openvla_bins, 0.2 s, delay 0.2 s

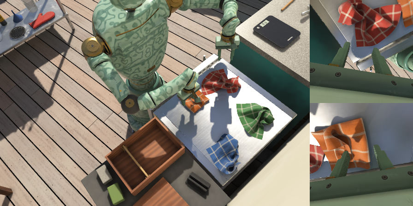R 177 -15 1277, 10 48 87, -77 59 -23, 55. L 371 -240 1262, 13 63 76, -98 0 17, 50. Base. Camera 1177, -10 -48 -87

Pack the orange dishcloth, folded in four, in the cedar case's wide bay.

128 134 137 128 129 128 104 128 128 128 128 128 128 117 128 128 128
